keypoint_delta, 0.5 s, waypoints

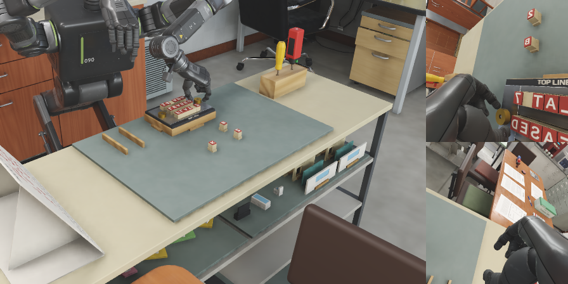R -195 471 1191, 0 100 0, 54 0 -84, 21, tips 15 22 124, 15 72 126, 6 43 74, -10 40 66, -22 39 60. L -18 728 1467, 1 94 34, -100 0 3, 17, tips 15 -24 124, 15 -69 125, 6 -43 74, -10 -40 66, -21 -39 60. Base. Camera 793, 2 52 85, 100 -4 0

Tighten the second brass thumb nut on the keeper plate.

R500500500498500504503500496t500500500i500500500m500500499l500500500 L498501499522500501487500499t501487497i501513497m500500499r500500498l500500499 B500500500
